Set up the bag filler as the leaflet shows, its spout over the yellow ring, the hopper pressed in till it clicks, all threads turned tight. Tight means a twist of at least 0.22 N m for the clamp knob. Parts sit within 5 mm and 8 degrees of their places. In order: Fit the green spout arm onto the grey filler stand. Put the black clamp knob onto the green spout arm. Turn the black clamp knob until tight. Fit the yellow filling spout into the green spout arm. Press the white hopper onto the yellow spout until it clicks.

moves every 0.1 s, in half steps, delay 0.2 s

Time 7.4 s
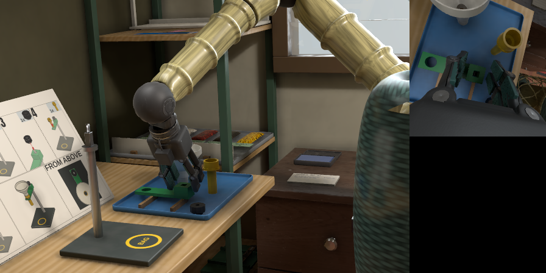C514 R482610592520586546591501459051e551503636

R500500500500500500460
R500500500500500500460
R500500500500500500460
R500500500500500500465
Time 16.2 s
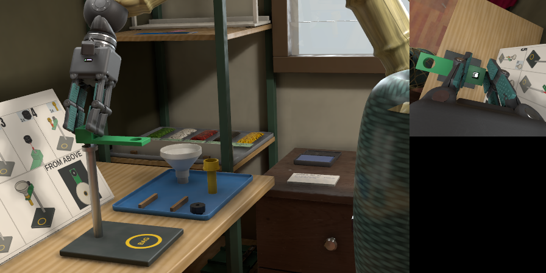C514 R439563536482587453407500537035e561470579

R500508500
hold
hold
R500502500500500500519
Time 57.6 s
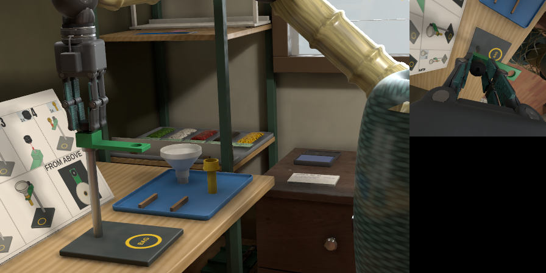C514 R440560538500600500587500451030e537497610

R500502500502608498500
R500502500500608498500e523460451
R500502500500608498500
R500502502502606498500e524464443
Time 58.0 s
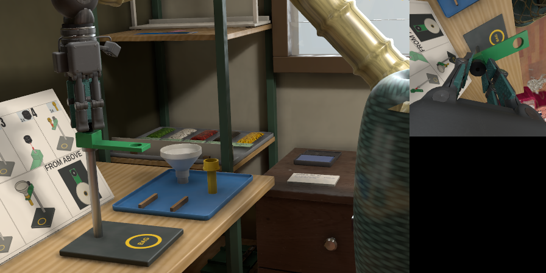C514 R440560538500600500522500403030e543487600

R500502502502608498500
R500502502502608498500e524468432
R500502500502608500500
R500502502502608500500e522472424
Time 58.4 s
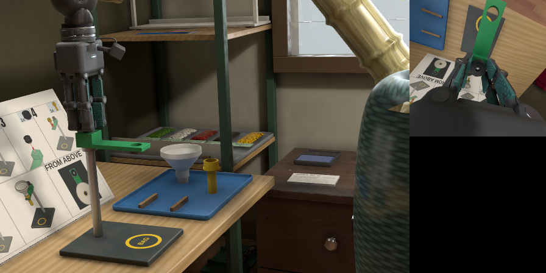C514 R440560538500600499444499417030e548479586

R500502502502608498500
R500502502502608498500e517482417
R500502502504608497500
R498502502504604497512e512490414
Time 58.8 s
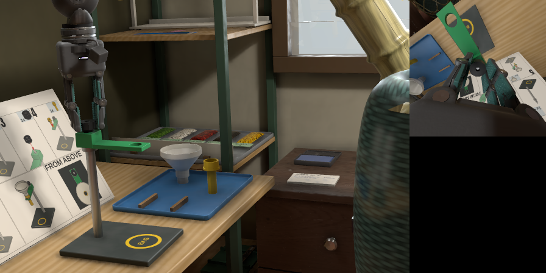C514 R440560538500600499401499486030e553474570

R498502502504574497500e504496446
R498502502502530498500e496502491
R500502502502478498500e488508545
R502500500502434500500
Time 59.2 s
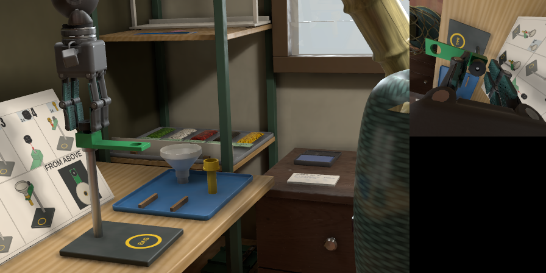C514 R439561538500600499408500539042e555472559

R500498500500410500500e484514574
R502500498500402500500
R500500498500402500500
R500500498500400500500e477526574
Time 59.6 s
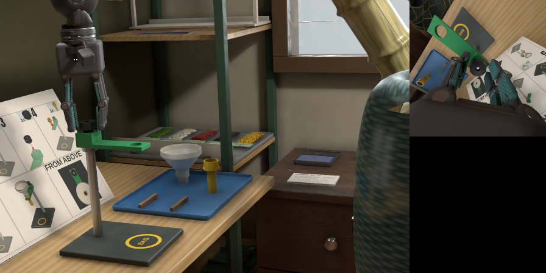C514 R440561538500600500402500479042e552475575

R500500498498402498500
R500500502498410498500
R502500500500412500500
R502500498500406500500
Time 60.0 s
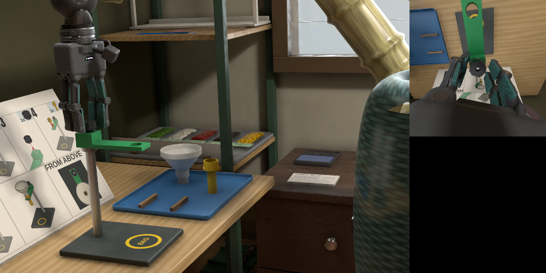C514 R439561539501600500435500424042e548480586

R500500498500402500500
R498500500498402500500
R502500500500416500460
R502500500500452500460
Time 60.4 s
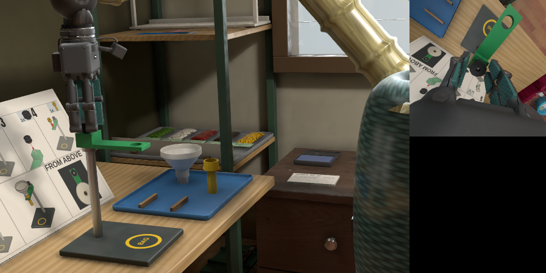C514 R439560538500600500512500401042e542488600

R500500498500482500460
R500500500500496500490
R500500500500500500490
R500500500500500500490
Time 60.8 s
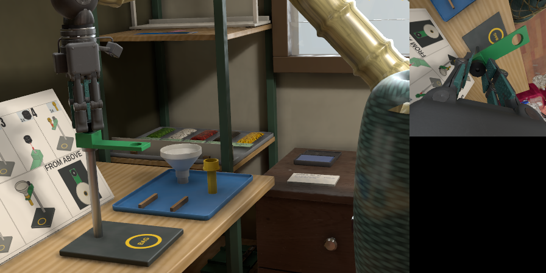C514 R440560538500600500534500406030e541490602

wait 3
R500500500500524500500e503494493
R500500500500548500500
R498500500500556500500
R498500500500554500500e511482473
R498500500500548500500
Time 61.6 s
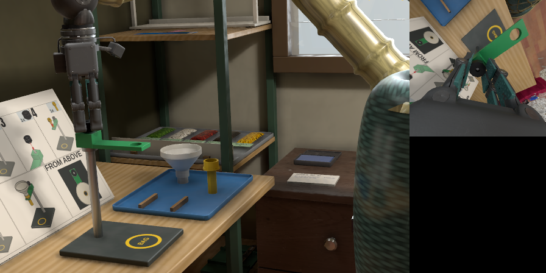C514 R440560538500600500512500401030e543487598

R498500500500542500500
R498500502500538500500
R498500502500536500500
R498500502500536500500e505490483
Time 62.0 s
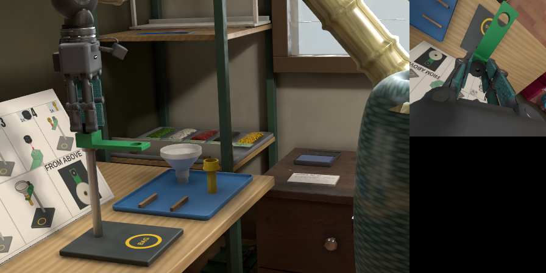C514 R440560538500600500477500403030e545483593

R498500502500538500500
R498500502500538500500
R498500502500536500500
R498500502500536500500
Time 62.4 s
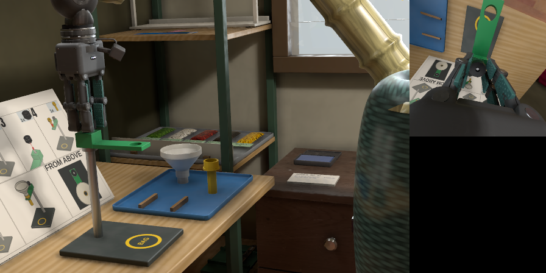C514 R440560538500600500451500413030e547480589

R498500502500536500500e506492480
R498500502502528500500
R500500500500498500500
R500500500500488500500
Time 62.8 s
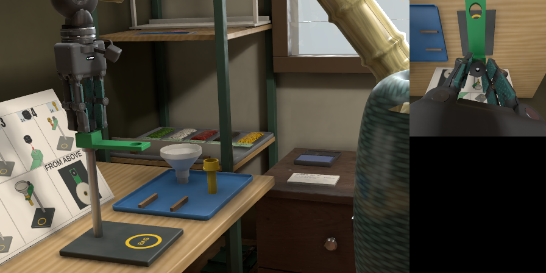C514 R440560538500600499430500428030e549479584

hold
hold
hold
R500500502500516500500
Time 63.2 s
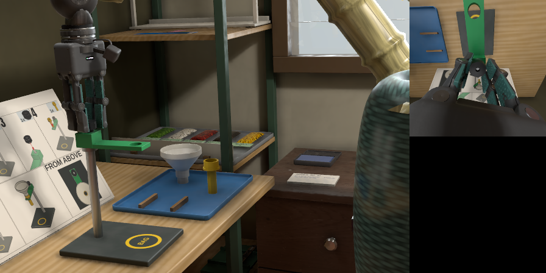C514 R440560538500600499432500426030e548479585

R500500502500532500500
R500500500500526500500
hold
hold
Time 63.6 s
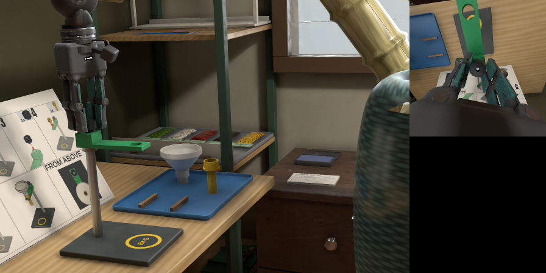C514 R440560538500600499423500436030e549478582

R500500500500504500520
hold
hold
hold
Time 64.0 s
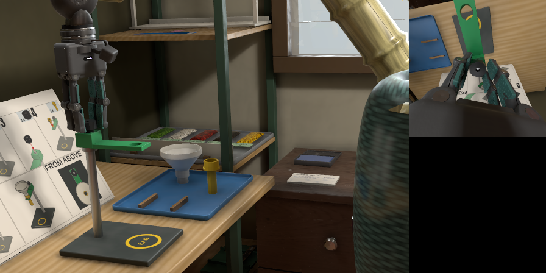C514 R440561538500600499422500438051e549478582

hold
hold
R500490500
R500476500
R500454500
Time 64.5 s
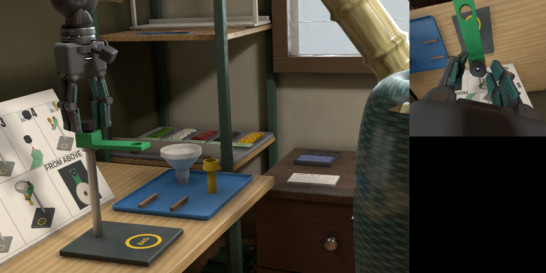C514 R440560538500600499422500438050e550477582

R502438502500498500506e510492500
R510436508504488497500e510494508
R519446517505476493500
R525474522506470491500
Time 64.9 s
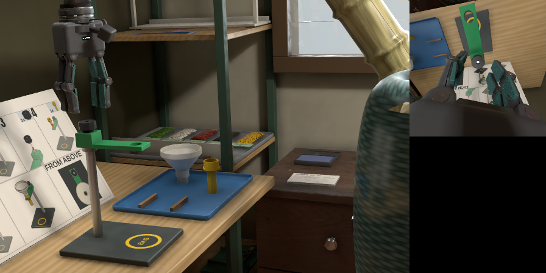C514 R441548539501600500424501435056e552476582

R527500523506466491500
R527514523506464491500
R527516525508466490500
R527516523508466488500
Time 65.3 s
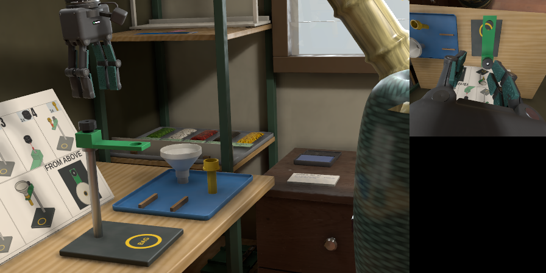C514 R446545543506600505440508420056e553476585

R528516521508464488500e501506524
R527516523506464491500e503506528
R528514527506466491500e505504524
R527514523508466490500e506502521
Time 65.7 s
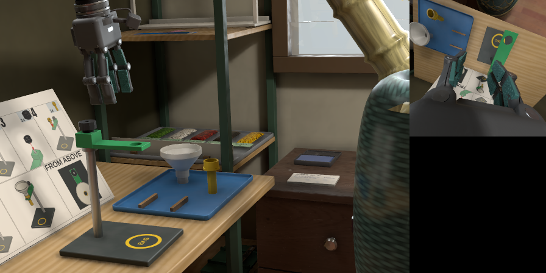C514 R452549550512598514468517407056e554477592

R527514521508464490500
R527514523508466488500
R527516525506466489500
R527516523506466491500
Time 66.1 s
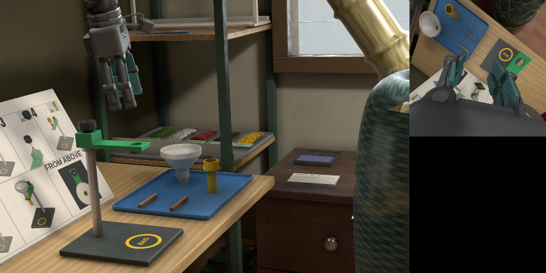C514 R458553555514596523496524403056e556477596

R527514525508464490500
R527514523508464490500e511504526
R527514523506466491500e510506529
R527516525506466489500e511504526
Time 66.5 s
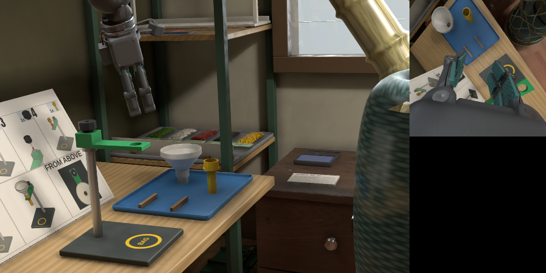C514 R464556560513594533524529407056e558477602

R527514523506466491500e513502524
R527514521508466490500e515502526
R527516523508466490500
R525516524506466491500
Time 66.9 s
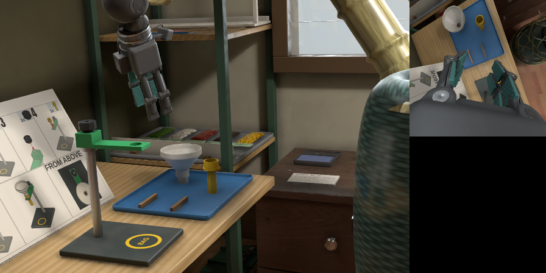C514 R470559566511591541550531419056e562478608

R527514523506464491500
R529512523506464491500
R527512521506466491500e518506531
R527514521508466490500e517508533
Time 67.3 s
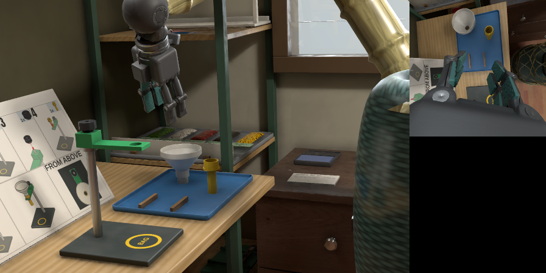C514 R476563571505588547572530437056e566478614

R527514523508466490500
R529514523506466491500
R528514521506464491500
R527514523508464490500e523512534
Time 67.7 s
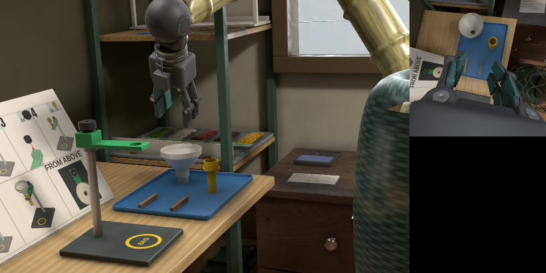C514 R482566577498585553588527460056e571480621

R525514524508466490500
R525516524506466489500
R527514521506466489500
R527514521506466491500
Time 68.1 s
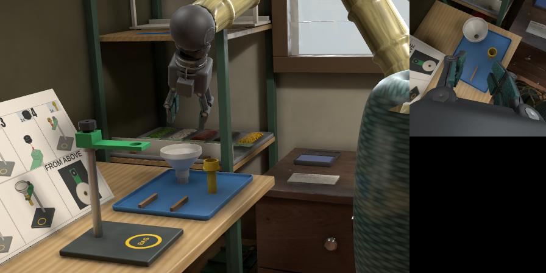C514 R488569582489582556597522487056e577482629

R527514523506466491500e529518543
R527516523508464490500e529522545
R525516524508466490500
R525516522506466491500
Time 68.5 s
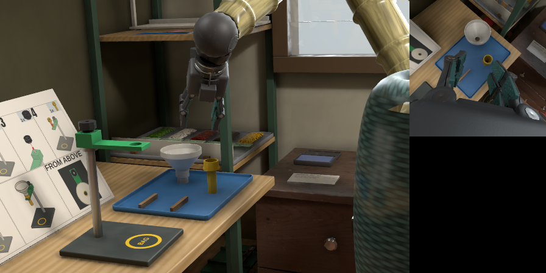C514 R494573587480580556598514515056e583486638

R525516522506466491500
R525524526506466491500
R521532526506466491500e529534547
R513546526507474493500e513538544
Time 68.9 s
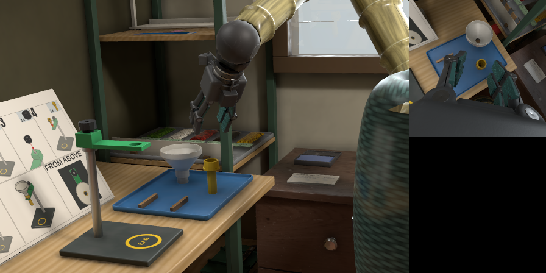C514 R499577593471579554591506541056e591491647

R503554526503482495500e498534533
R498544519501490496500e494522522
R498526509e492512510
R498512502
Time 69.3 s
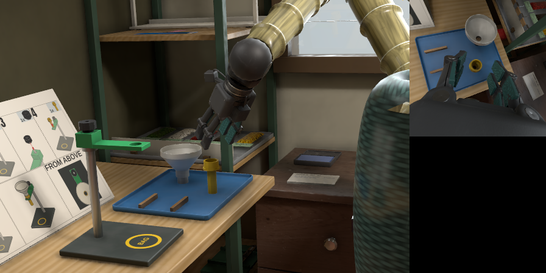C514 R501587598466579551584500555056e593497654

hold
hold
hold
hold
R496504503
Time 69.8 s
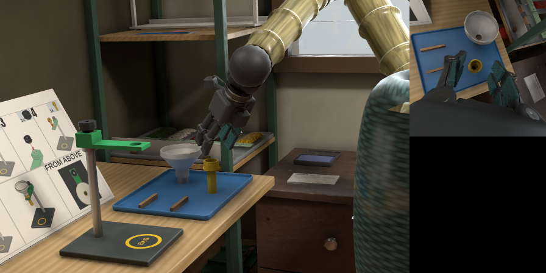C514 R501589599466579551584500555056e592498655

R493512507
R489522514500502502500
R485530519
R485530519
R489526516e488518512
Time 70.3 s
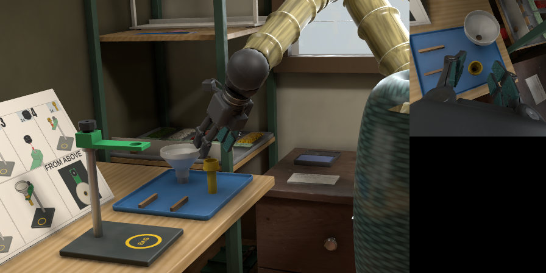C514 R499592601466579552584501554056e590500656

R492520512e492516512
R494514509
hold
hold
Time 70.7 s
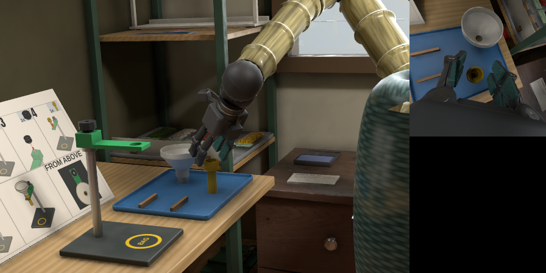C514 R496598605466579552584501554056e588503658

R502500498500500500460
R500500498500500500460
R500500500500500500460
R500500500500500500460
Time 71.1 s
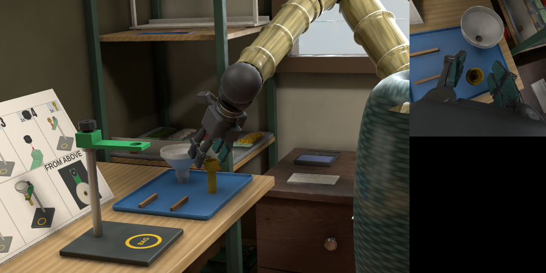C514 R496598605466579552584501554051e588503658

R500500500500500500490
R500500500500500500490
R500500500500500500490
hold
hold
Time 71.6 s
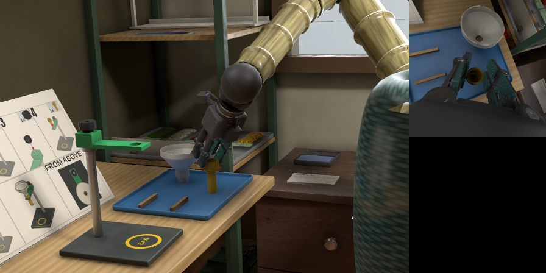C514 R496598605466579551584501554034e588503658

R500500498
hold
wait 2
R500490500
R500478500
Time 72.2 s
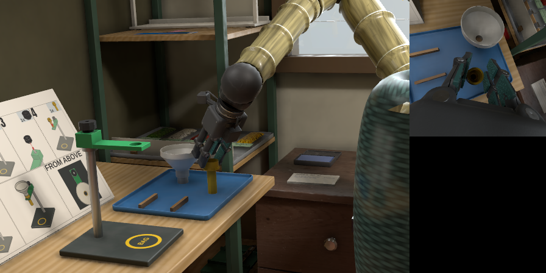C514 R496598605466579552584501554034e588503658

R500458498e520490498
R500440498e530486496
R500420498e537478491
R497406493502498500500e539476489
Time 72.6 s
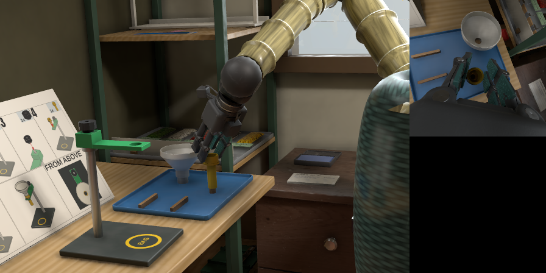C514 R496592605466579551584501554034e593501658

R490406478502490500500e529474482
R480414459500482500500e514474479
R468432439500476500500e493476475
R461448422500468502500e476480472
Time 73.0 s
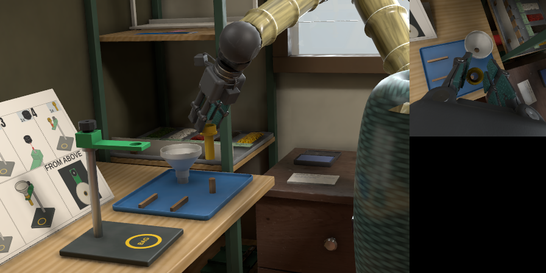C514 R495572601464579550581501558034e599496654

R457454415500464502500e471482475
R459454414500464500500e469484475
R459456416500464500500e467490478
R457456415500464500500e465492478
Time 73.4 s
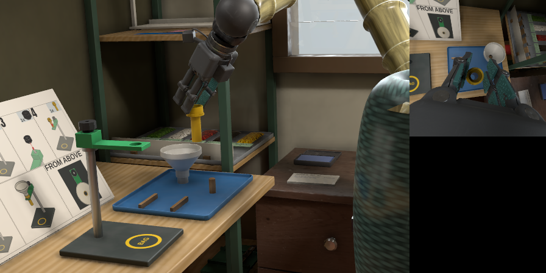C514 R486559584453578540565500576034e593491648

R457458415500464500500e461494479
R457458415498464500500e459496479
R457456415498464500500e457498480
R459456416500464500500e457500478
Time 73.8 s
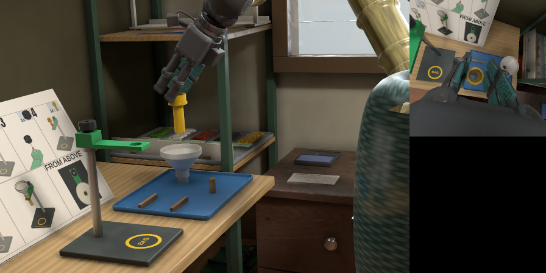C514 R477550565444579527543499591034e584489642

R459456414500464500500e455502478
R459458414498464500500e451504477
R460474418498468502500e449506477
R463494424498472502500e448508475
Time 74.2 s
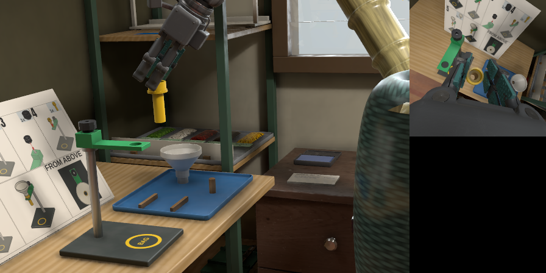C514 R468539546440579511517499599034e574489636

R472518440498482500500e455508478
R480538459498492500500e464508484
R490538478
R494526489500498500500
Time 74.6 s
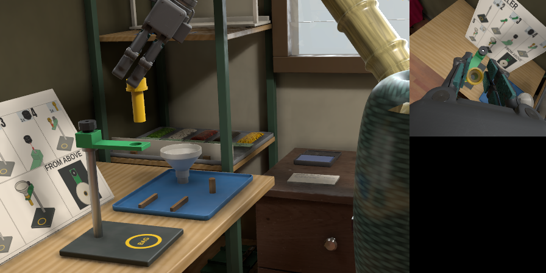C514 R461540532439579500500500600034e564490631

R499512494
hold
hold
hold
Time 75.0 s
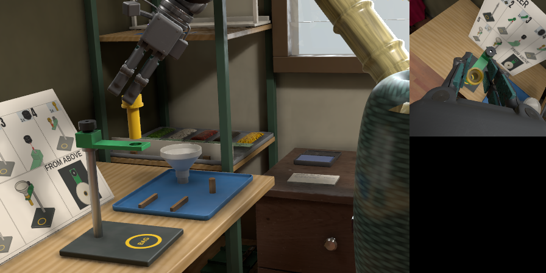C514 R460545529439579499499500600034e562490630

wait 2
R500504498496500503500
R500508498
R500510500
R502510498
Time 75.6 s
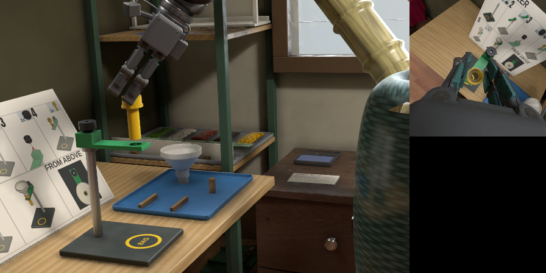C514 R460545529438578498499502600034e562491630

R502510498
R500510500
R500512500
R500512500
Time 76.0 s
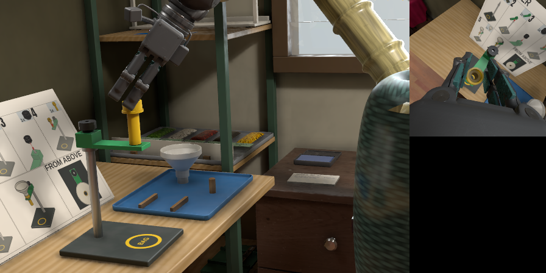C514 R460547529438578498499502600034e562491630

R500510500
R500510500e493506505
R500510500
R500512500
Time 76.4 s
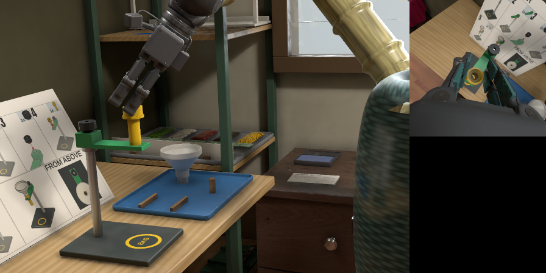C514 R460550529438578498499502600034e562491630

R502512498
R500512498
R500512500
R500510500
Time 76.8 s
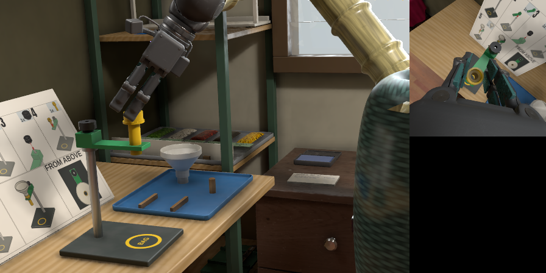C514 R460552529438578498499502600034e561492631

R500508500
R500510498
R500512498
R500512500
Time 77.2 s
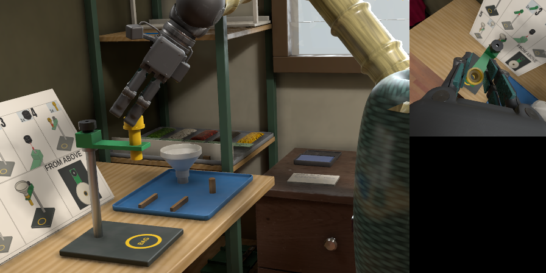C514 R460555529438578498499502600034e560492631

R500510500
R500510500
R502512500
R502512500e495508505
